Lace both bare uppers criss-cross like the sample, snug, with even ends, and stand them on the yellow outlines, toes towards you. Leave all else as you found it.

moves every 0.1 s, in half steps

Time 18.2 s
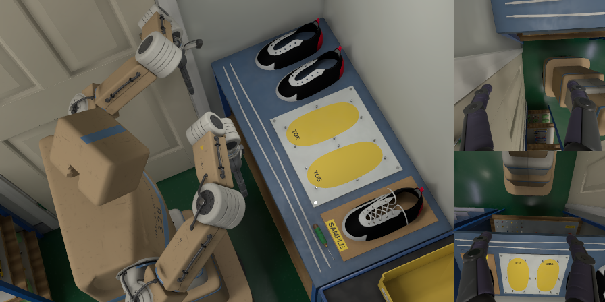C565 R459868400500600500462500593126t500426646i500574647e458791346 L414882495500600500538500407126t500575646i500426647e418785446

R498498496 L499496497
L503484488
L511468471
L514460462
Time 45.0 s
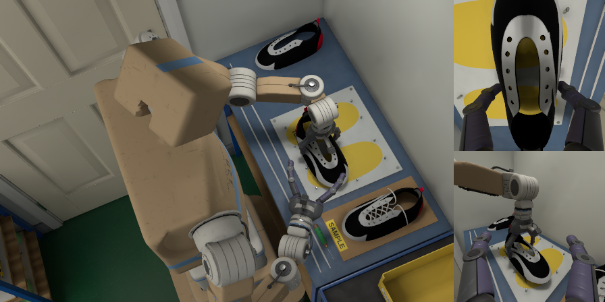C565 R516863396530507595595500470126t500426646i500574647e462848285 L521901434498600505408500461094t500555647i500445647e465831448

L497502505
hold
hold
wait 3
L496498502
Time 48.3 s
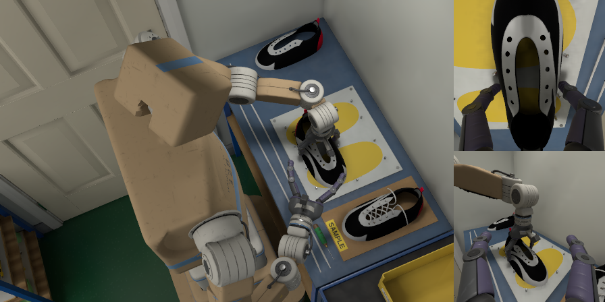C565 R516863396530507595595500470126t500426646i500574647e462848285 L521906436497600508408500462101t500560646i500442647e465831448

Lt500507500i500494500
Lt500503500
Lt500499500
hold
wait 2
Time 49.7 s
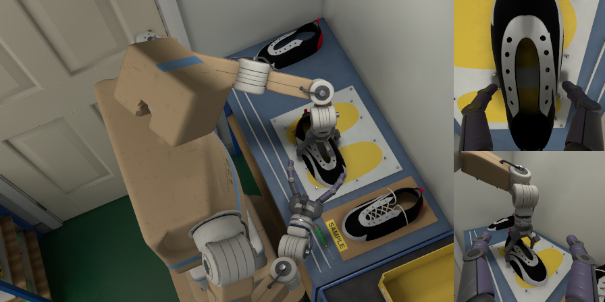C565 R516863396530507595595500470126t500426646i500574647e462848285 L521906435497600509408501462113t500565646i500436647e474820449

Le522466483
L496496502e518472483
L496490502
L497482501
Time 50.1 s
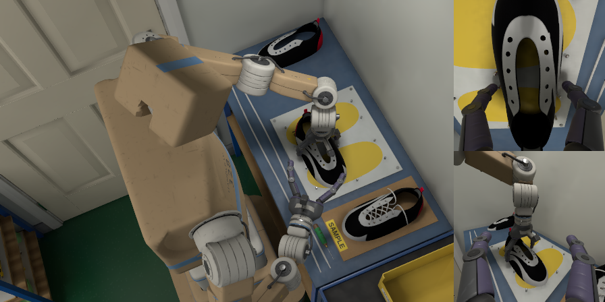C565 R516863395530507595595500470126t500426646i500574647e462848285 L521905436497600509408501462113t500565646i500436647e477815447

L496460500
L497438501
L500428500499502497500e519458523
L498434499500502500500e525430520
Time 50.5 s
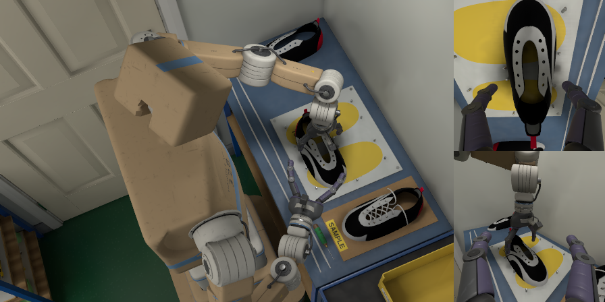C565 R516863396530507595595500470126t500426646i500574647e462848285 L522894435499600508407502463113t500565646i500436647e478811452

L491440504e524428519
L491444504e517438518
L493452503499498502500e511454513
L493466503e511466505
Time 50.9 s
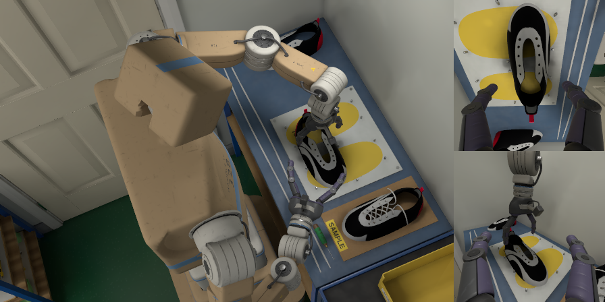C565 R516863396530507595595500470126t500426646i500574647e462848285 L521885436498600509408501462113t500565646i500436647e482798456

L495480501
hold
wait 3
Lt500502500i500498500
Lt500505500i500495500
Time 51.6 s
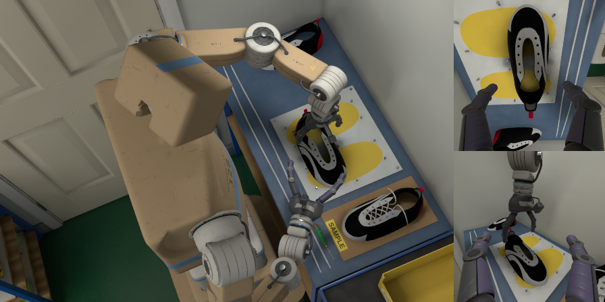C565 R516863396530507595595500470126t500426646i500574647e462848285 L521882436497600508408501462114t500566646i500435647e482796457

Lt500507500i500492500
Lt500507500i500493500
hold
Li500499500
